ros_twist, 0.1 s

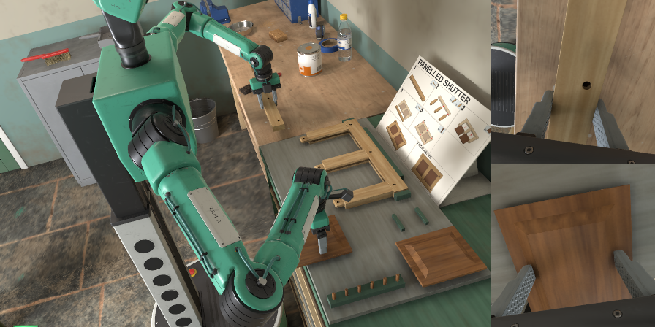R 401 -304 930, 1 0 -100, 0 -100 0, 94. L 431 381 952, 0 0 -100, 100 0 0, 45. Base. Camera 216 -1058 1870, 4 77 -64, 97 -19 -18

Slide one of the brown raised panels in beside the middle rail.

right_twist: {linear: {x: -0.064, y: 0.001, z: 0.000}, angular: {x: 0.00, y: 0.00, z: 0.00}}
right_gripper: {position: 0.094}
left_twist: {linear: {x: 0.000, y: 0.000, z: 0.000}, angular: {x: 0.00, y: 0.00, z: 0.00}}
left_gripper: {position: 0.035}
cmd_vel: {linear: {x: 0.000, y: 0.000}, angular: {z: 0.00}}
